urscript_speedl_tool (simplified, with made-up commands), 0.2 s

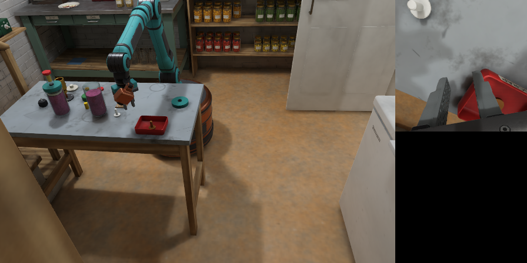R -376 777 1205, 0 100 0, 83 0 56, 30. Base. Camera 1674, -4 62 78, 100 6 0

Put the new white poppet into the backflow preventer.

speedl(in_tool([0.221, -0.094, 0.010, -0.01, -0.01, -0.03]), a=5)
rq_move(186)
set_base([0.000, 0.000, 0.00])
